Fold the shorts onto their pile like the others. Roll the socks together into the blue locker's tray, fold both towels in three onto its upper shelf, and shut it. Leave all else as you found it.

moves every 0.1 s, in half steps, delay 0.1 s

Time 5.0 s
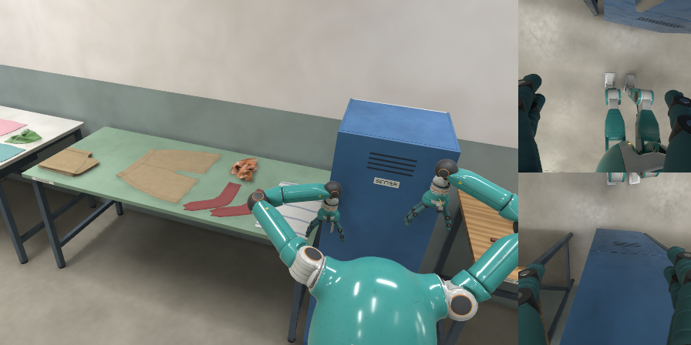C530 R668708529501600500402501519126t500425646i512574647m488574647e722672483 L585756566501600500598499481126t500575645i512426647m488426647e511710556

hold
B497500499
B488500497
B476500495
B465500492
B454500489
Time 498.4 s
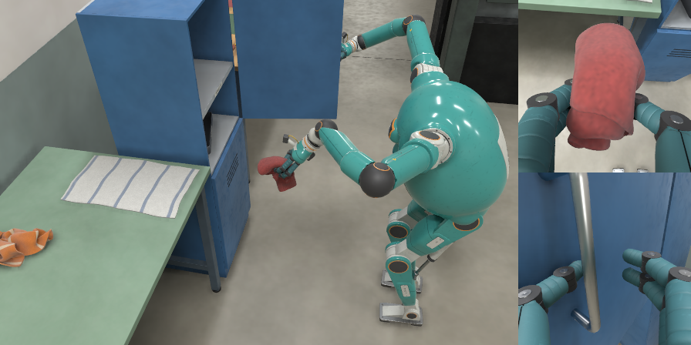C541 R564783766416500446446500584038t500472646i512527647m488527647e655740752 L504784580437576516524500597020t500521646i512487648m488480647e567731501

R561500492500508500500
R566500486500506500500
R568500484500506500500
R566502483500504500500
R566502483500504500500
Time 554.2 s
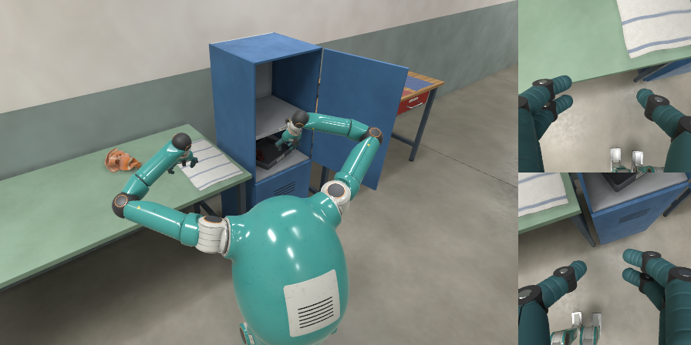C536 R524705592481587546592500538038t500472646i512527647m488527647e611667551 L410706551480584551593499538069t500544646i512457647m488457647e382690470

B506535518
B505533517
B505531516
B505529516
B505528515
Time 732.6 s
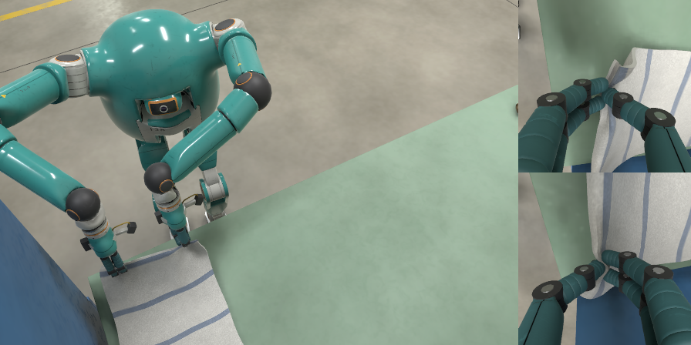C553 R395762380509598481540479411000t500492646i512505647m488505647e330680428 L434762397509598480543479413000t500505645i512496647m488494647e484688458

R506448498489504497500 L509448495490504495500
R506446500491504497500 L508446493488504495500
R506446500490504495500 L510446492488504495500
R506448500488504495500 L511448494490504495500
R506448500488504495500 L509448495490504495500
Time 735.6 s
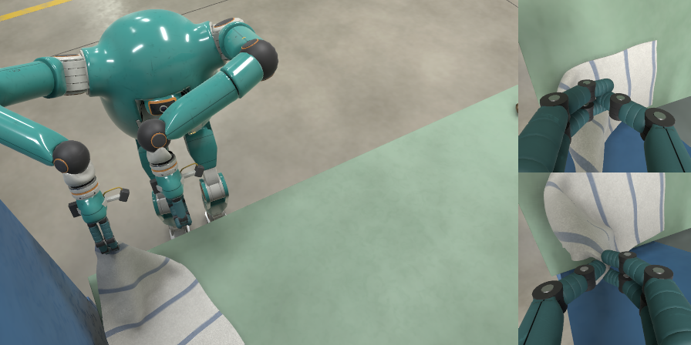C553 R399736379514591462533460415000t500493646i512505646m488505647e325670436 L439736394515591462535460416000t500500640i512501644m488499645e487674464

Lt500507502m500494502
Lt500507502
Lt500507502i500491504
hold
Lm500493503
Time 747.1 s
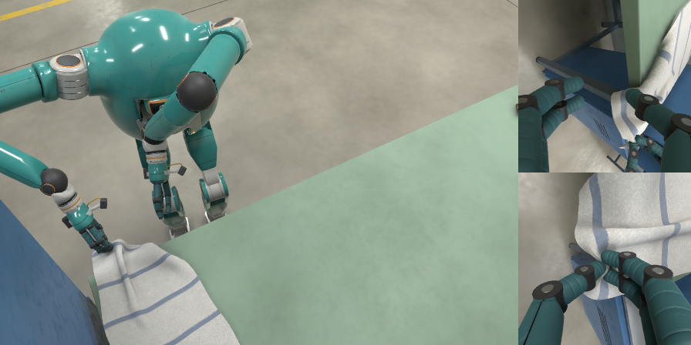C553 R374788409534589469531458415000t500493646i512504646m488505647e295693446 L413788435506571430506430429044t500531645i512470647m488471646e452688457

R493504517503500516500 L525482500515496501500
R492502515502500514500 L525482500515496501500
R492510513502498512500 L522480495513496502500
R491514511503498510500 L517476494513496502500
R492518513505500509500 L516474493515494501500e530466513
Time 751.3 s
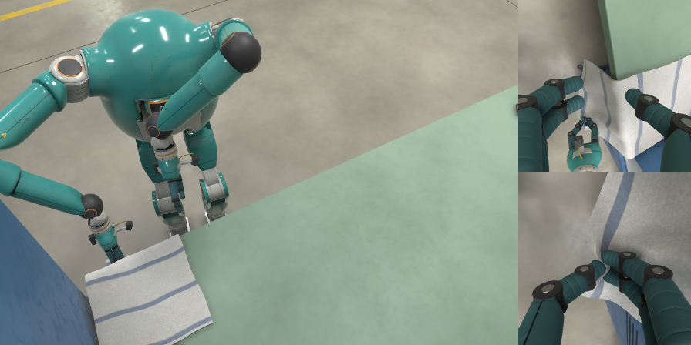C553 R373824415513597480542476412000t500493646i512504646m488505647e315712427 L426771432508591460518459410044t500531645i512470647m488471646e477669465

hold
hold
hold
hold
hold
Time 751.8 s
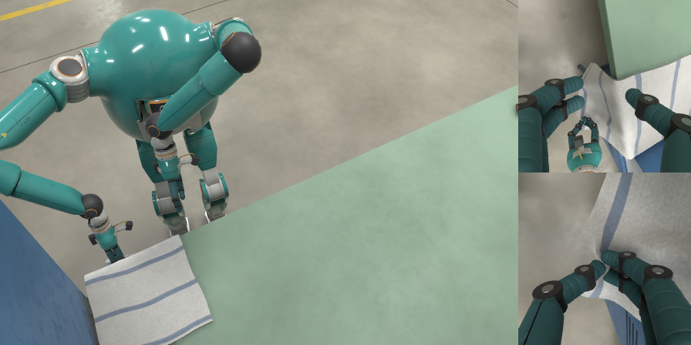C553 R373824415513597480542476412000t500493646i512504646m488505647e315712427 L426771432508591460518459410044t500531645i512470647m488471646e477669465

hold
hold
hold
hold
hold
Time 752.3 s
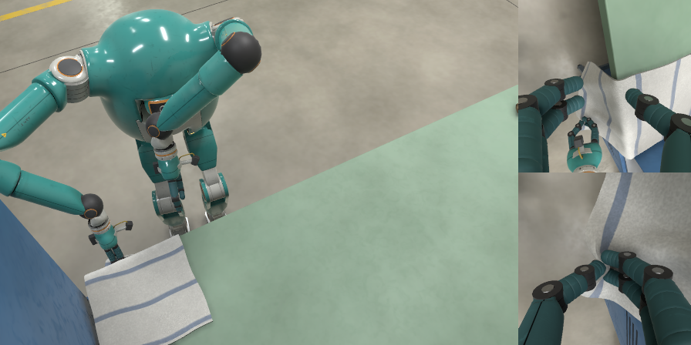C553 R373824415513597480542476412000t500493646i512504646m488505647e315712427 L426771432508591460518459410044t500531645i512470647m488471646e477669465

hold
hold
hold
hold
hold
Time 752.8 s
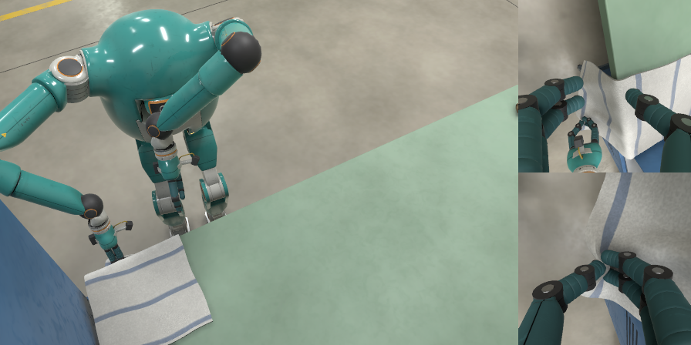C553 R373824415513597480542476412000t500493646i512504646m488505647e315712427 L426771432508591460518459410044t500531645i512470647m488471646e477669465

hold
hold
hold
hold
hold
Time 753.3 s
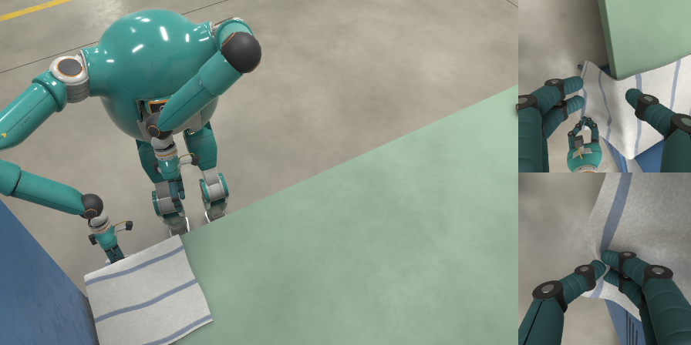C553 R373824415513597480542476412000t500493646i512504646m488505647e315712427 L426771432508591460518459410044t500531645i512470647m488471646e477669465

hold
hold
hold
hold
hold
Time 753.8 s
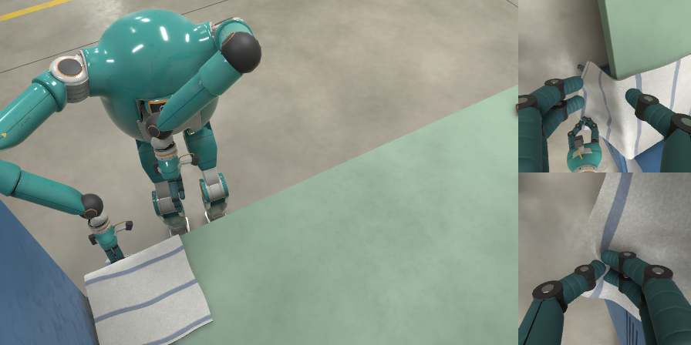C553 R373824415513597480542476412000t500493646i512504646m488505647e315712427 L426771432508591460518459410044t500531645i512470647m488471646e477669465

L494506475
L488512451502502499500
L485516442502504499500
L483514442502506499500
L484514444
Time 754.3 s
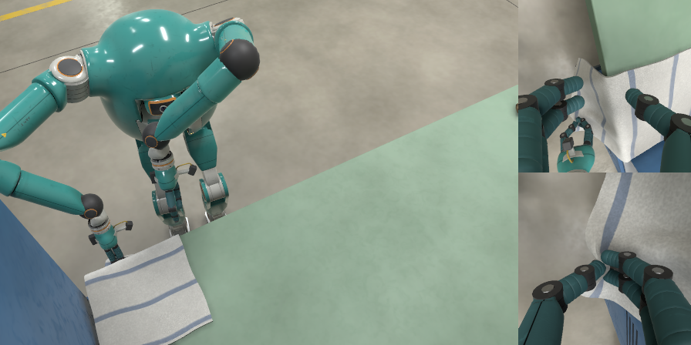C553 R373824415513597480542476412000t500493646i512504646m488505647e315712427 L423774420508592461516461409044t500531645i512470647m488471646e475675461

L484514444501504502500e482528485
L484514444501504502500
L483514442501504502500
L484514444500504500500
L485512442500504500500
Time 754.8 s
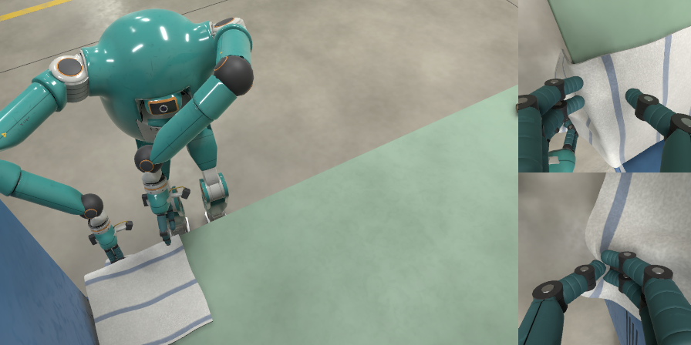C553 R373824415513597480542476412000t500493646i512504646m488505647e315712427 L419778406506592462513462409044t500531645i512470647m488471646e471684457

L485514442502504499500
L487514447501504502500
L492514469
L496512489
L499512498
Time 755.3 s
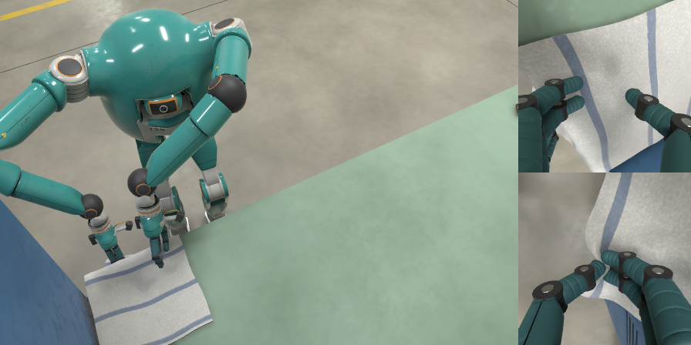C553 R373824415513597480542476412000t500493646i512504646m488505647e315712427 L416781394504593463511463408044t500531645i512470647m488471646e467692454

L500512500
L500512500
L500512500
hold
hold
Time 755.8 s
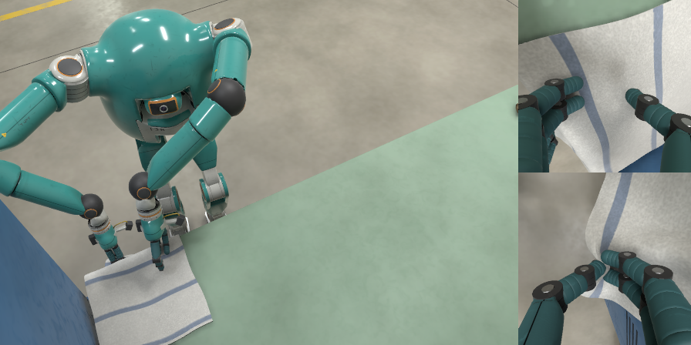C553 R373824415513597480542476412000t500493646i512504646m488505647e315711427 L415784394504593463511462408044t500531645i512470646m488471646e467694454

L500502500
Lm500499501
R500498500 L502502499
R501486502 L510502491499500498500
R501472502 L517502480497500499500
R501464502498500501500 L522502476496500499500m500498500
R500464500 L524502475494500500500
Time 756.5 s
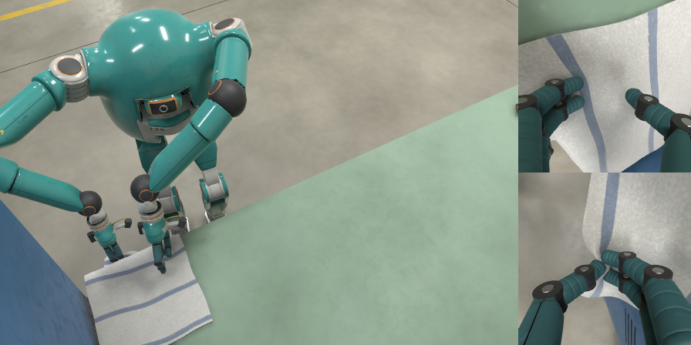C553 R373819416513597479542476413000t500493646i512504646m488505647e314708428 L418784391504592461511461409044t500531645i512470646m488470647e468695454

R499466503499500498500 L523502474494500500500
R499464503 L523502474496500499500m500499501
R501464502 L522502476495500497500i500500501
R503466501 L522502476495500497500
R505466496497500499500 L523502474494500500500
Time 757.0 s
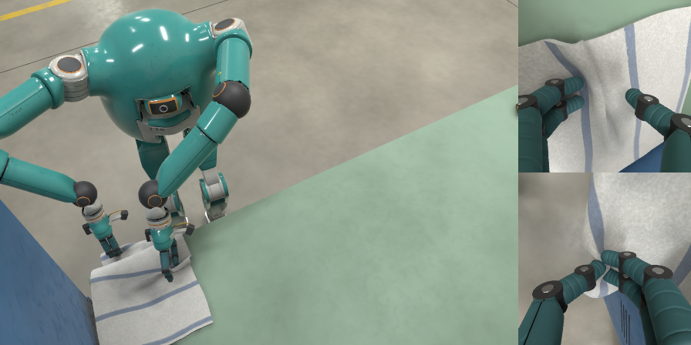C553 R373809416514597479542475413000t500493646i512504646m488505647e310702431 L424784385505590457510457410044t500531645i512470647m488470647e470696454

R508466491 L523502474494500500500
R509466489497500499500 L524502475
R509466489497500499500 L524502475496500499500i500499500m500499500e502502499
R509466489497500499500 L523502474494500500500
R509466489497500499500 L523502474493500498500
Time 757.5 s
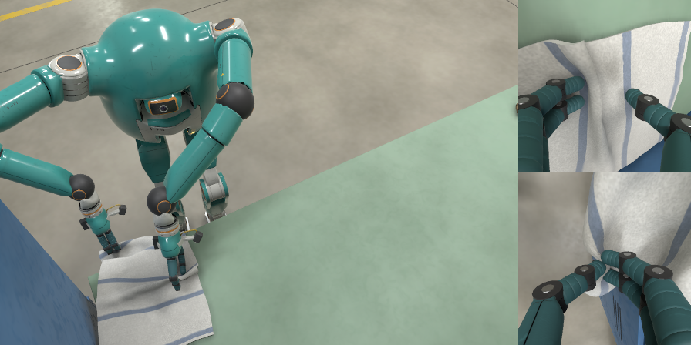C553 R376799413515596476541472413000t500493646i512504646m488505647e308697434 L430783377505588453510452413044t500531645i512470647m488470647e472697454

R510466491497500499500 L524504475m500499500
R511466488495500497500e500480506 L523502474496500499500
R512474486 L521502474494498500500
R513480483496500499500 L522502476494498500500
R515484480496498499500 L522502476496500499500i500498500
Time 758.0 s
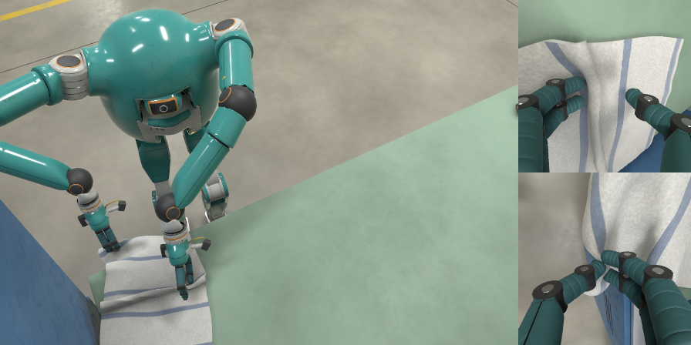C553 R379792410516595472541468414000t500493646i512504646m488505647e308693434 L435783372506586449510449415044t500531645i512471647m488470647e474699453

R515486480496498499500 L523502474495500497500
R515484480496500499500 L521502474493500498500
R513484481496500499500 L522502476m500498500
R513484481495498497500 L522502476496500499500
R513484483495498497500 L520502477494500500500
